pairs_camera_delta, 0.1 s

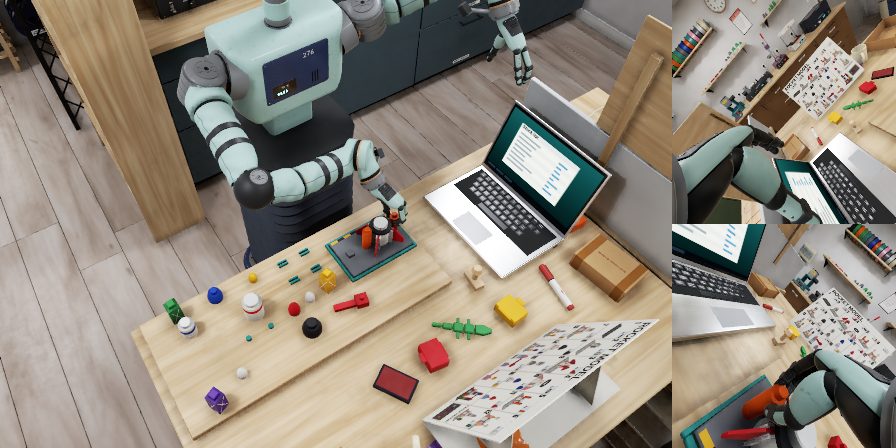R 150 -17 1456, 9 63 77, 74 48 -47, 17, tips 13 22 104, 18 53 106, 3 50 104. L 383 -351 1273, 2 60 80, -56 -66 50, 81, tips 13 10 103, 18 -89 104, 3 -90 105. Base. Camera 1254, -2 -60 -80

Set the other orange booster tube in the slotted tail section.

R: position x=+1 y=+0 z=-1 grip=+3 thumb thumb_x=+0 thumb_y=-1 thumb_z=+0 index index_x=+0 index_y=+3 index_z=+0 middle middle_x=+0 middle_y=+2 middle_z=+1 | L: position x=+0 y=+0 z=+0 rotation rx=+0.1 ry=+0.1 rz=+0.0 | base forward=+0 left=+0 turn_left=+0.0
